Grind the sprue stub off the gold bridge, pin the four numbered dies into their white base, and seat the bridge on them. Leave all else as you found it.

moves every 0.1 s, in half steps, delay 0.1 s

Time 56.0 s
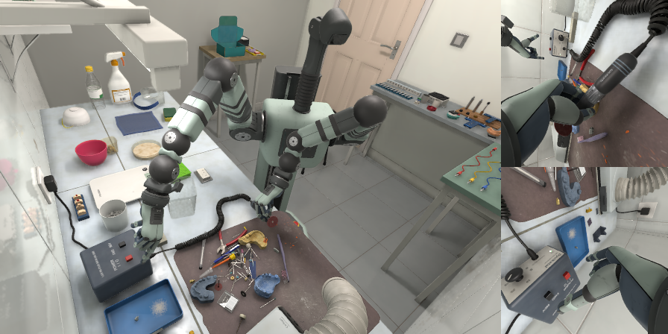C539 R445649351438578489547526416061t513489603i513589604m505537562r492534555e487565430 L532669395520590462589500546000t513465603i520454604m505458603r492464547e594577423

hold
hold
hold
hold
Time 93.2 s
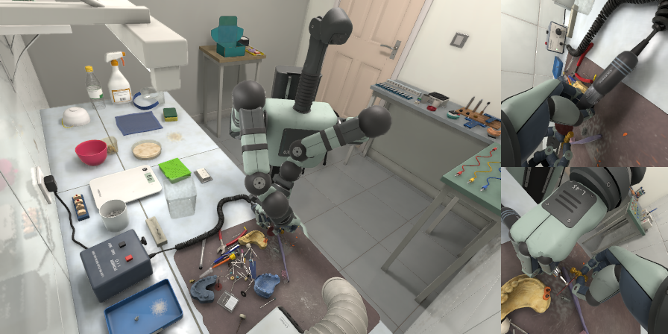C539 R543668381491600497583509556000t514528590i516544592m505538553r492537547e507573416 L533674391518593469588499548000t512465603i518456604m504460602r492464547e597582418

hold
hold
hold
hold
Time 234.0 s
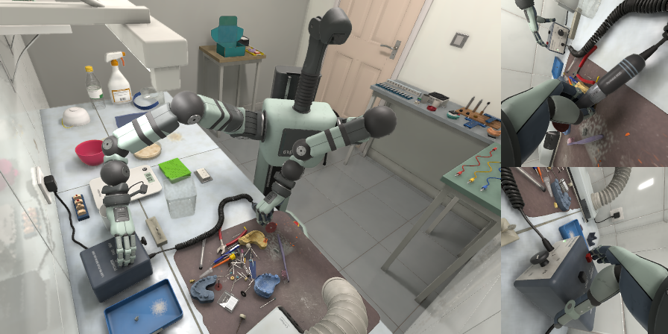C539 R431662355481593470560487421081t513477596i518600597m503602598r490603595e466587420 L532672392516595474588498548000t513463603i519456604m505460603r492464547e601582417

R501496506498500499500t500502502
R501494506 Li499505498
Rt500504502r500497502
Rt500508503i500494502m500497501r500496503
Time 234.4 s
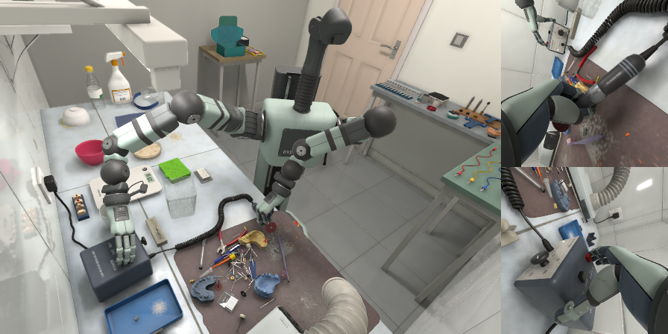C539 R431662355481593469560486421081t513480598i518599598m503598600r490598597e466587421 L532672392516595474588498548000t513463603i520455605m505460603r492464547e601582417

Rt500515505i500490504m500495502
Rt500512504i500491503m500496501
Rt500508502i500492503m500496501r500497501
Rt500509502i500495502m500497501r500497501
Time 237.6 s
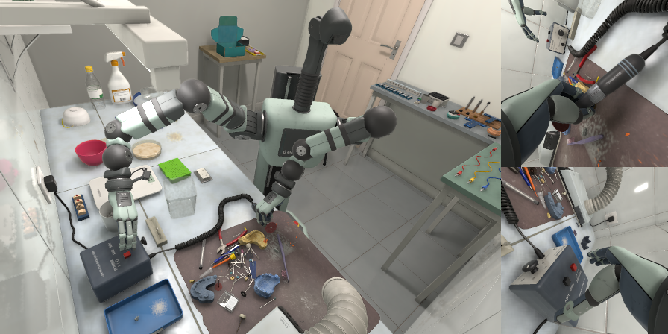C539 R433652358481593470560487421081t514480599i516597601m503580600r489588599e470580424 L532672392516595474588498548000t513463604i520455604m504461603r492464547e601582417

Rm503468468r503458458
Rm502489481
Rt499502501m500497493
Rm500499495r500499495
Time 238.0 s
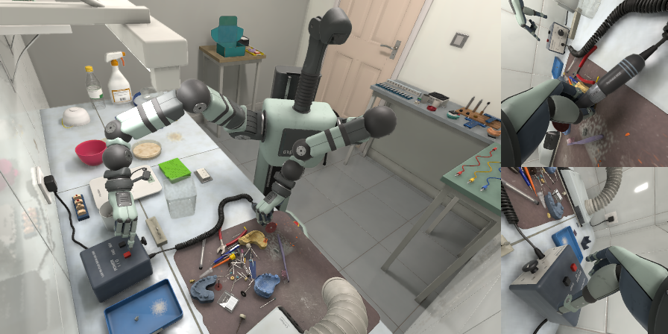C539 R433652358481593470560487421062t513489603i513589604m505538566r492534559e470580424 L532672392516595474588498548000t513463604i520455604m504461603r492464547e601582417

R502498504500502500500t500508502i500498501
R502498504503512499500t500511501i500494501
R504496505507524497500t500511501i500491501r500500499
R507494505509536497500t500510500i500490501
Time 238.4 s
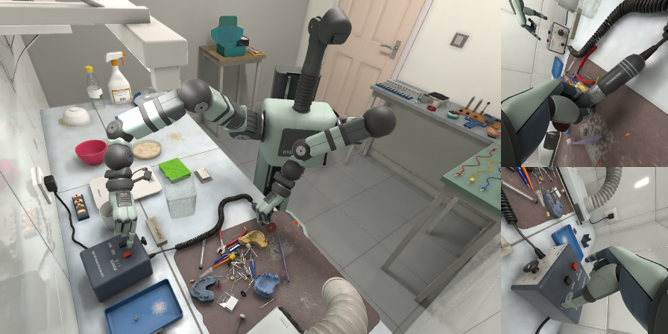C539 R433652358480594472555488418051t513497605i513584605m505537562r491533556e471579423 L532672392516595474588498548000t513463604i520455604m504461603r492464547e601582417

R507496507511544495500t500510500i500490500
R506496509513548495500t500511500i500490500
R504496508515548493500t500510500i500489500
R504496508515548493500t500504500i500495500 Lm500504498
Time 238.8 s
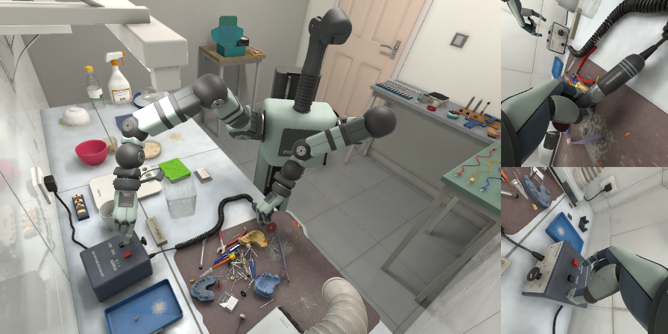C539 R434652360477597488527494404032t513509605i513571605m505537562r491534555e482574421 L532672392516595474588498548000t513463604i520455604m504461603r492464547e601582417

R504498508513550495500t500502500i500495500
R504498508513550495500t500502500i500497500 L503500502503502502500
R504498508513550495500t500499500i500498500 L505502503505502503500
R504498508513548492500t500509499i500490499m500500499r500500499e537508484 L505504503505502503500
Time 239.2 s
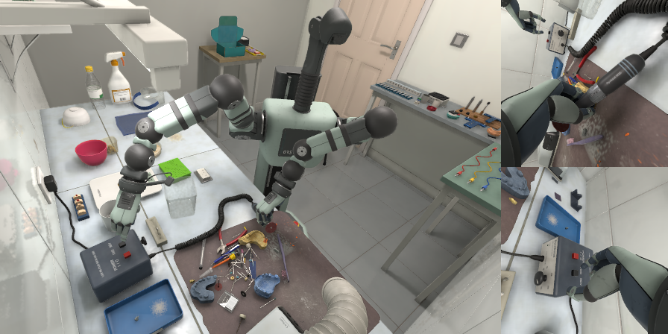C539 R434652362480598503496502400026t513513605i513566606m505537562r491534555e492572419 L532672392515596475588498548000t513463604i520455604m505461603r492464547e601582417

R504496508511548491500t500501500i500499500m500499500r500501500 L502502504505502503500
R502496508510550490500m500500501r500500501 L502502504505502503500
R502496508508550488500m500500501r500500501 L504502505505502503500
R502498511505550489500 L505504506507502505500
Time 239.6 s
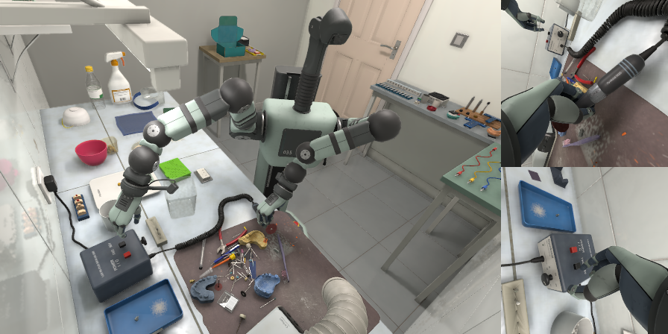C539 R435652363492598518458513410022t513515605i513563605m505536562r491534556e499573417 L533673392513597479589499546000t513464604i520455604m505461603r492464547e604583416

R502498511504550488500 L505504503507500505500
R502498511502548487500 L503502502505500503500
R499496512500548486500 L503502502505502503500
R501496513497548483500 L503502502505502503500
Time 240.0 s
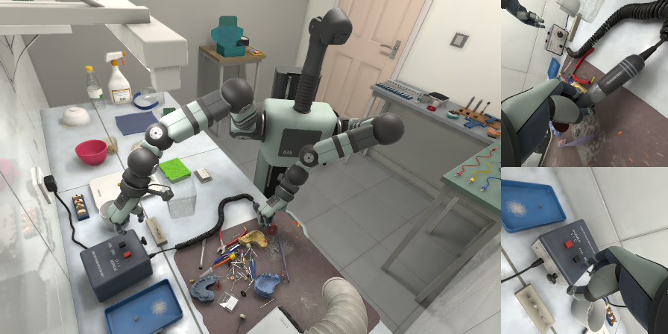C539 R435652365508597521431521431023t513514605i513564606m505537563r491534556e499573417 L533675393510598482589499546000t513464604i520455604m505461603r492464547e606585414

R501496513496550485500 L503504502
R503498514496548485500 L502504501503500502500
R503498514494548484500 L502502501503502502500
R503498514494548484500 L502502501503502502500
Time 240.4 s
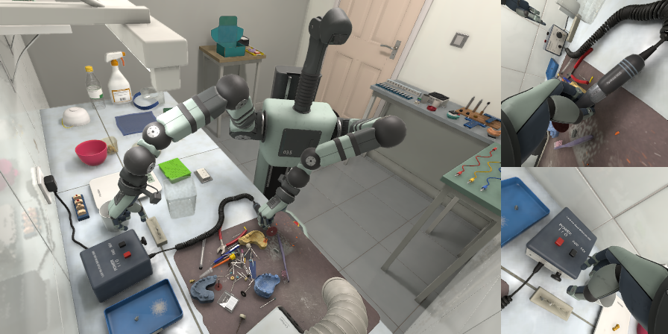C539 R436651367526596512414528458023t513514605i513564606m505537563r491534556e496572419 L534676393508599485589499545000t513464604i520455604m505461603r492464547e608586413

R503498514496548485500 L502502501
R503498514496548485500 L502502501503500502500
R503498514497548483500 L502502501
R501498516495548482500 L502504501503500502500i499505499m500504497
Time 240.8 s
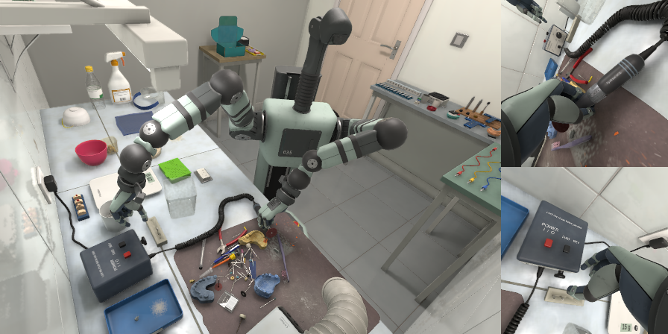C539 R436651369538592498408538488023t513514605i513564606m505537563r491534556e492570422 L534677392507599487590499544000t513464604i520455604m505461603r492464547e609587413

R501498516494548484500 L502504501503502502500
R504498515496548485500 L502502501
R505498513496548485500 L503502499501500503500
R504498515496550485500 L502500501
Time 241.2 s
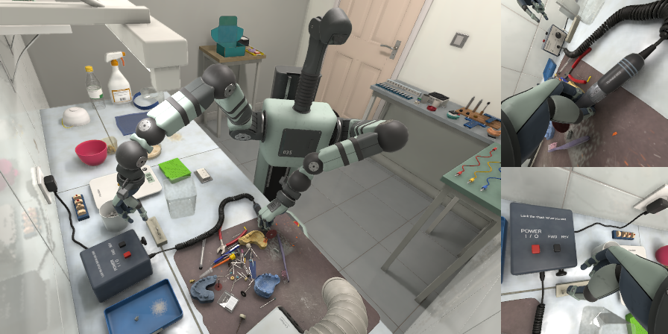C539 R437651371545587480415548518023t513514605i513564606m505537563r491534556e486568426 L534678392506599489590500544000t514464604i520455605m506461602r492464547e610589412

R504500515496548485500e480498515
R505506513495546487500
R505518511494542488500
R505530506491538492500
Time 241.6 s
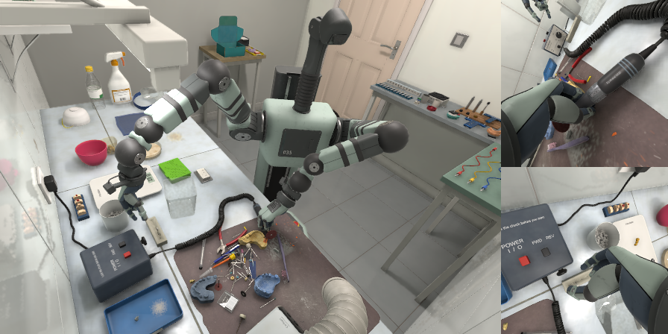C539 R438652373544581461431558543023t513514605i513564606m505537563r491534556e482567430 L534678392505599489590500544000t514464604i520455605m506461602r492464547e610589412

R505538503492534494500
R505544503492532497500
R504544501491528499500
R504540501491524499500
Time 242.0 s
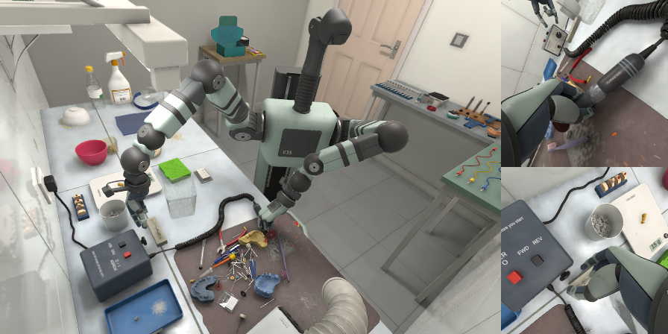C539 R438661373536577447446563555023t513514605i513564606m505537563r491534556e478568432 L534678392505599489590500544000t514464604i520455605m506461602r492464547e610589412

R504530501494520498500
R503516502
hold
hold
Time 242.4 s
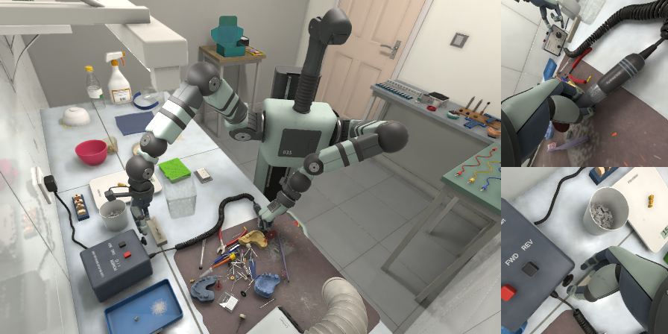C539 R438666372530575441453566559023t513514605i513564606m505537563r491534556e475570431 L534678392505599489590500544000t514464604i520455605m506461602r492464547e610589412

L502498501t498491497
Lt499496499i499503499m499502499
Lt500500499i500499500m500499500
Lt500501500
Li500499500
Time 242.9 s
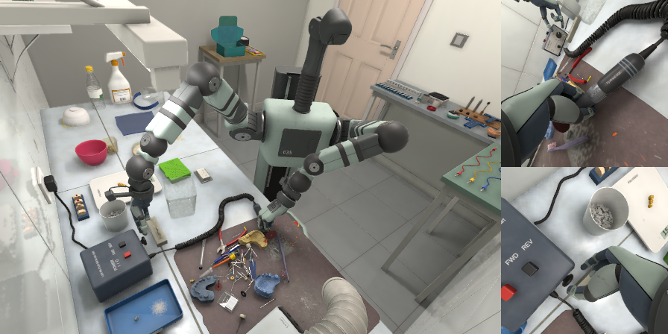C539 R438666372530575441452565559023t513514605i513564606m505537563r491534556e475570431 L534678392505599489590500544000t514465604i520454605m506461602r492464547e610589411

Lt499501500i500499500m501499500
Lt499502500i500498500m501497500
Lt499506500i500494500m501492501r500501501
Lt498511500i500491500m501485502r500501504
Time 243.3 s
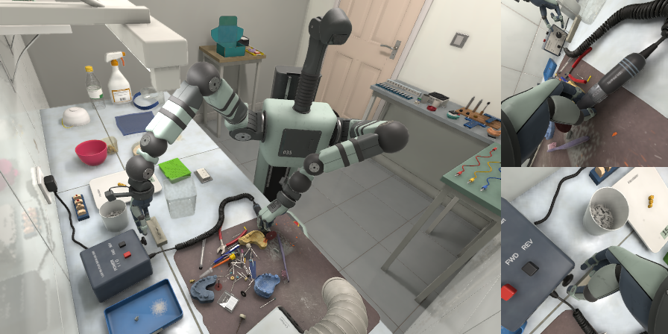C539 R438666372530575441452565559023t513514605i513564606m505537563r491534556e475570431 L534678392505599489590500544000t515466604i520452605m506459602r492464547e610589411

Lt498515499i500491500m499482502r500501504
Lm498485501r500501505
Lt499506500i500498500m498492501r500501505
Lt500500501m499500501
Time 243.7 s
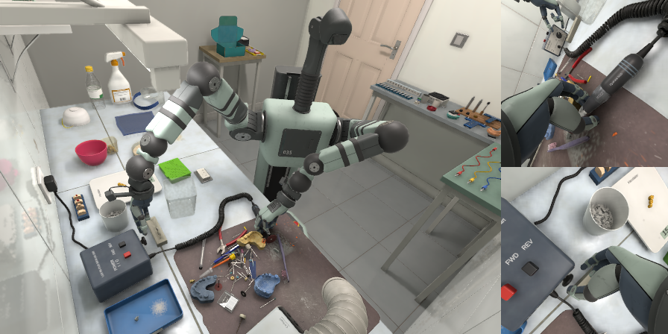C539 R438666372530575441452565559023t513514605i513564606m505537563r491534556e475570431 L533678392505599489590500544028t512481604i520442605m506440604r492466552e610589412

Lt500497501m500503501
Lr500500501
Lm500502500
hold
hold
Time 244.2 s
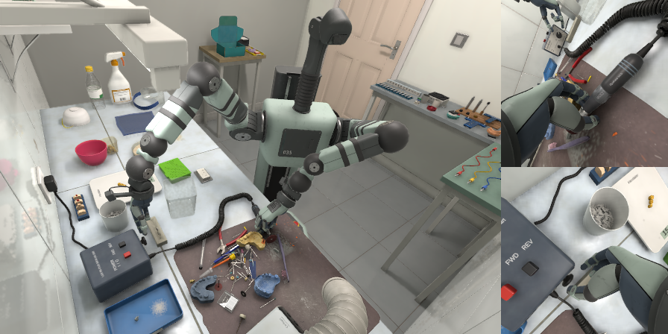C539 R438666372530575441452565559023t513514605i513564606m505537563r491534556e475570431 L534678392505599489590500544024t512479605i520442605m505442605r492466555e610589412

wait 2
L501492503
L501482503
L503476502
L503474502
L503466502
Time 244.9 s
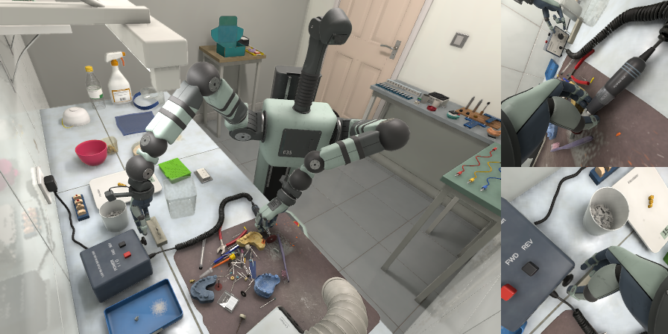C539 R438666372530575441452565559023t513514605i513564606m505537563r491534556e475570431 L533675392505599489590500544024t512479605i520442605m505442605r492466555e611587413

L502458501
L501458503
L501464503
L502478501
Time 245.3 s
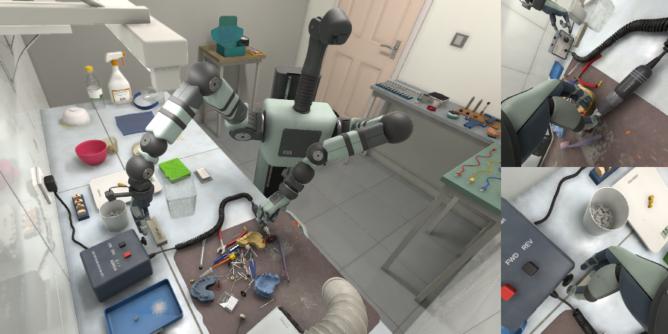C539 R438666372530575441452565559023t513514605i513564606m505537563r491534556e475570431 L533668392505599489590500544024t512479605i520442605m505442605r492466555e612583415

L502490501
hold
hold
hold
R506506495497502498500t500501500
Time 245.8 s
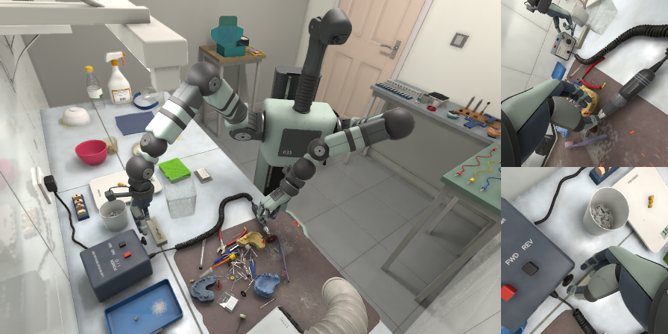C539 R438666372530575441452565559023t513514605i513564606m505537563r491534556e475570431 L533665392505599489590500544024t512479605i520442605m505442605r492466555e613581417

R509514487493500495500
R510520482492500494500
R510518482492500494500
hold
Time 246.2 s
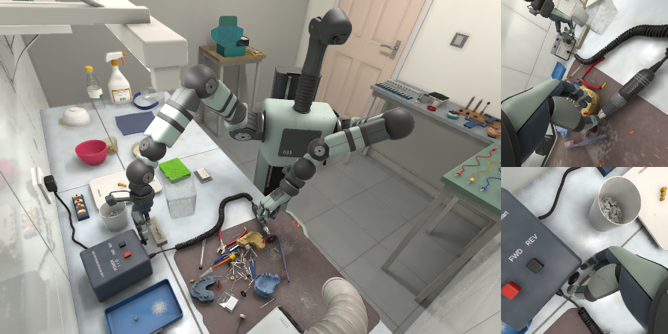C539 R440669369532571438455569556023t513515605i513564606m505537563r491534556e473572430 L533665392505599489590500544024t512479605i520442605m505442605r492466555e613581417

R506500499
hold
hold
Rt500502500i500498500
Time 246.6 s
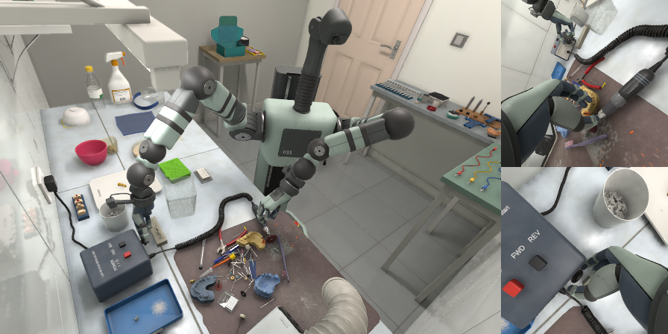C539 R441670368533570437455571555023t513515605i513564606m505537563r491534556e472573430 L534665392505599489590500544024t512479605i520442605m505442605r492466555e613581417

Rt500505500i500495500
Rt500505500
Rt500505500i500495500
Rt500505500i500495500
Rt500505500i500495500
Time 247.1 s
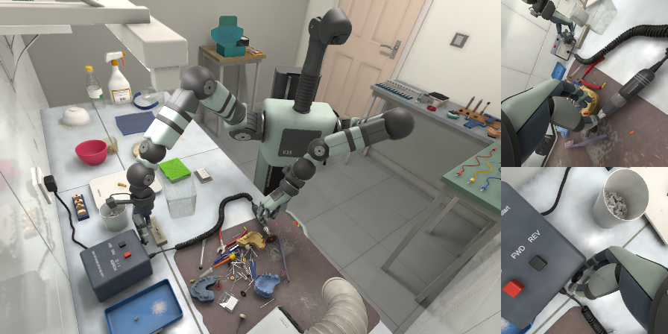C539 R440670368533570437455571555016t513520605i513559606m505537563r491534556e472573430 L533665392505599489590500544024t512479605i520442605m505442605r492466555e613581417

Rt500505500i500494500
Rt500503499i500496499
Rt501507498i501492498m500500498r500500498
Rt501511497i501489497m500500497
Rt501511497i501490497r500500497
Rt501512497i502488497m500500497
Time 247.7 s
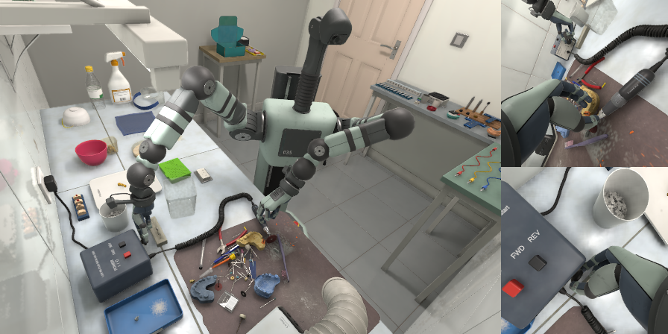C539 R440670368533570437455571555011t513523605i513556606m505537562r491534555e472573430 L533665392505599489590500544024t512479605i520442605m505442605r492466555e613581417

Rt501512497m500500497r500500498
Rr500500498
Rt501513497i501487496m500500497r500500498
Rr500500498
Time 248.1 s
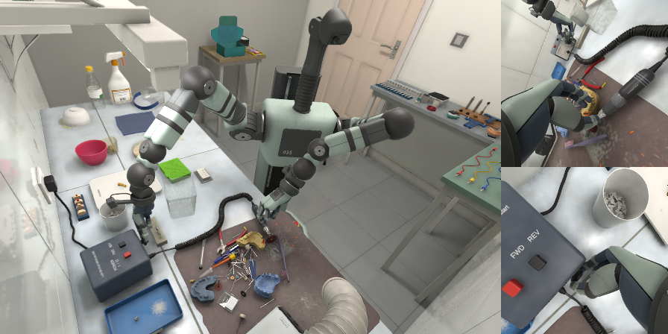C539 R441670368533570437455570555010t512523604i513555606m505537558r491534552e472573430 L534665392505599489590500544024t512479605i520442605m505442605r492466555e613581417

Ri502487496m500500497r500500498
hold
Rt502513496i502486496m500500498r500501498
R500498500502500501500t502515495i502485495m500501498
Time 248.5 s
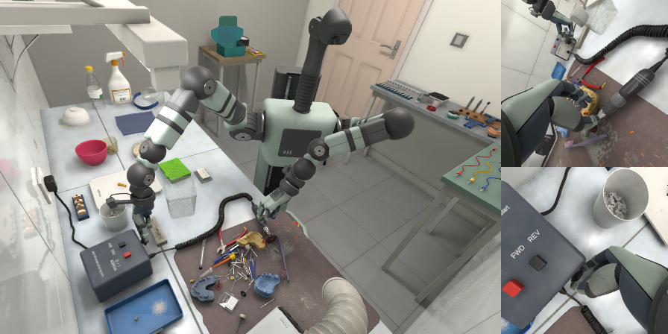C539 R441670368533570437455570555010t512524605i513555606m505537555r491534550e472573430 L534665392505599489590500544024t512479605i520442605m505442605r492466555e613581417

R501498498510500510500r500501498
R504496498522500520500t503514496
R504494498529500525500r500501499
R505496496532500524500
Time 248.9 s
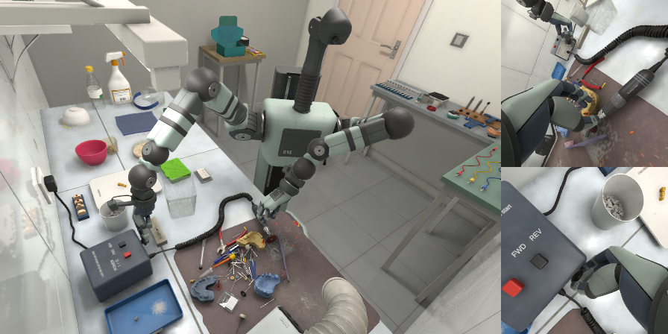C539 R441670368528577443451563560010t512524604i513555605m505538553r491535548e477573426 L533665392505599489590500544024t512479605i520442605m505442605r492466555e613581417

R505496496532500524500
R505496496531500526500
R505496496531500526500
R505498496531500526500
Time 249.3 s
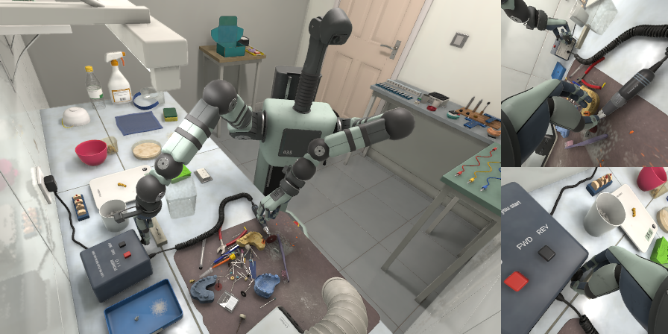C539 R441670368514591461442539571010t512524604i513555605m505538553r491536547e490576416 L534665392505599489590500544024t512479605i520442605m505442605r492466555e613581416

R505498496531500526500
R505498496531500526500
R505498496531500526500
R505500496531500526500
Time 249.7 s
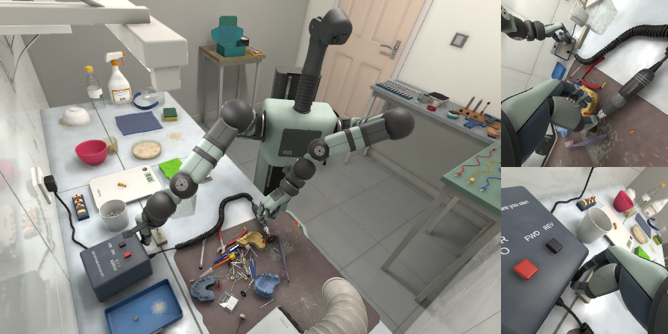C539 R441670368497598482437512577010t512524604i513555605m505538553r491536547e501585407 L534665392505599489590500544024t512479605i520442605m505442605r492466555e613581417

R507500497531500526500
R507500497531500526500
R505502496531500526500
R505502496529500525500
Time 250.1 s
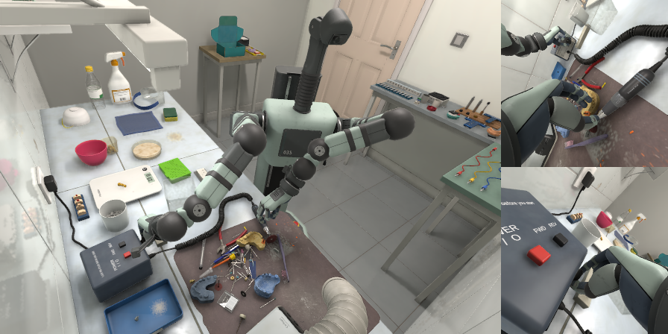C539 R441670368479598504438483576009t512524604i513554605m505538553r491536547e511599400 L534665392505599489590500544024t512479605i520442605m505442605r492466555e613581417

R504502498519500515500
hold
R502500501502500501500
hold
